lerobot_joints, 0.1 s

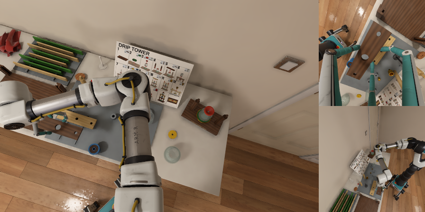R joints 78 43 -90 108 79 -85 125, 561 -168 184, 0 0 -100, 49 -87 0, 65, tips 0 -47 199, 30 18 198, -29 18 199. Torso joints 449. Base. Camera 124 -294 1001, 20 -33 -92, -69 -72 10
{"j1.pos": 77.9, "j2.pos": 43.3, "j3.pos": -89.5, "j4.pos": 107.6, "j5.pos": 78.6, "j6.pos": -85.2, "j7.pos": 125.4, "grip.pos": 37, "thumb_x.pos": 0.0, "thumb_y.pos": -47.3, "thumb_z.pos": 199.4, "index_x.pos": 30.2, "index_y.pos": 18.4, "index_z.pos": 198.4, "middle_x.pos": -28.8, "middle_y.pos": 18.2, "middle_z.pos": 198.7, "t1.pos": 448.6, "forward.pos": 0.0, "left.pos": 0.0, "turn_left.pos": 0.0}

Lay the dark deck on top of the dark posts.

{"j1.pos": 77.2, "j2.pos": 52.1, "j3.pos": -88.8, "j4.pos": 114.8, "j5.pos": 78.8, "j6.pos": -85.1, "j7.pos": 124.7, "grip.pos": 29, "thumb_x.pos": 0.0, "thumb_y.pos": -31.5, "thumb_z.pos": 197.9, "index_x.pos": 29.8, "index_y.pos": 8.8, "index_z.pos": 197.4, "middle_x.pos": -26.7, "middle_y.pos": 6.5, "middle_z.pos": 196.9, "t1.pos": 448.6, "forward.pos": 0.1, "left.pos": 0.0, "turn_left.pos": 0.0}
